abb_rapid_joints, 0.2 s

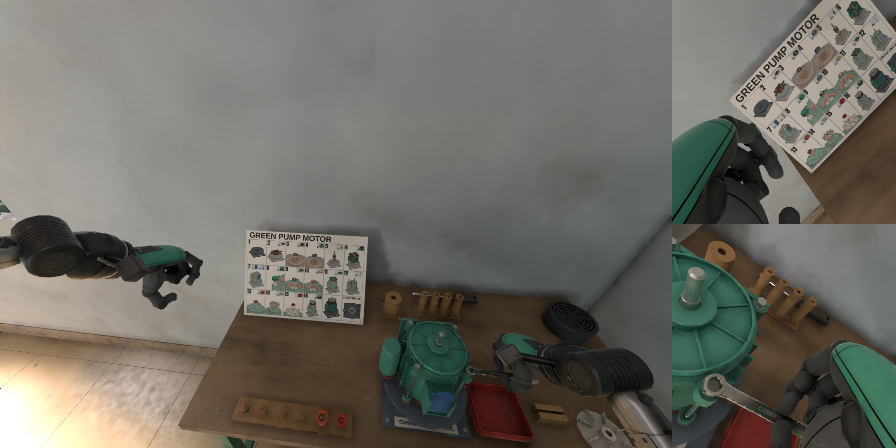R joints -16 30 6 123 26 -75 16, 377 -300 216, -9 6 -99, 99 -6 -9, 0, tips 18 35 107, 19 55 108, 7 44 65, -10 42 57, -22 41 53. L joints 33 105 -45 128 78 -38 25, 388 350 371, 0 0 -100, -98 21 0, 15, tips 17 -26 106, 18 -68 108, 6 -44 74, -10 -40 66, -21 -39 59. Torso joints 435. Base. Camera 89 10 755, 83 9 -55, 11 -99 0
T_ROB_R: MoveAbsJ [-15.6,30.1,6.4,123.5,26.4,-74.9,16.3], vmax, fine, tool0;
T_ROB_R: g_MoveTo 0.0;
T_ROB_R: Set_thumb [17.7,34.7,106.7];
T_ROB_R: Set_index [19.1,54.7,108.1];
T_ROB_R: Set_middle [6.6,44.4,64.8];
T_ROB_R: Set_ring [-9.7,42.4,57.5];
T_ROB_R: Set_little [-21.6,41.4,52.5];
T_ROB_L: MoveAbsJ [32.9,105.4,-45.5,128.2,77.9,-37.6,24.8], vmax, fine, tool0;
T_ROB_L: g_MoveTo 14.7;
T_ROB_L: Set_thumb [17.3,-26.0,106.3];
T_ROB_L: Set_index [17.6,-67.9,108.0];
T_ROB_L: Set_middle [6.4,-43.5,73.9];
T_ROB_L: Set_ring [-9.7,-40.4,66.3];
T_ROB_L: Set_little [-20.9,-39.5,59.3];
Set_torso [435.2];
Set_base [0.0,0.0,0.0];

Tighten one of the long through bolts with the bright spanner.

T_ROB_R: MoveAbsJ [-15.6,30.1,6.3,123.4,26.3,-74.9,16.4], vmax, fine, tool0;
T_ROB_R: Set_thumb [18.6,39.1,103.8];
T_ROB_R: Set_index [19.6,50.9,106.3];
T_ROB_R: Set_middle [6.5,44.5,64.9];
T_ROB_R: Set_ring [-9.8,41.7,57.0];
T_ROB_R: Set_little [-21.3,41.4,52.5];
T_ROB_L: g_MoveTo 14.8;
T_ROB_L: Set_thumb [17.3,-25.6,107.1];
T_ROB_L: Set_middle [6.1,-43.5,73.8];
T_ROB_L: Set_ring [-9.7,-40.3,65.9];
T_ROB_L: Set_little [-20.6,-39.5,59.5];
Set_base [-0.1,0.2,0.0];
